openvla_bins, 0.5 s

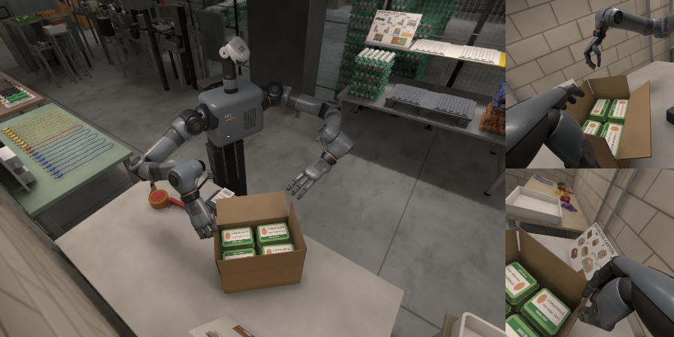R -144 212 937, 23 64 74, 31 67 -67, 14, tips 17 29 124, 25 60 125, 6 60 125, -14 61 121. L 200 62 1072, -31 65 70, 65 -39 65, 96, tips 17 36 106, 32 -130 106, 6 -131 107, -20 -131 104. Base. Camera 1154, -4 -73 -68

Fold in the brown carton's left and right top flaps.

101 163 142 121 132 123 13 127 133 129 128 130 129 128 128 129 128 128 128 90 191 117 103 184 163 255 128 128 128 128 128 128 128 128 128 128 128 128 128 128 128
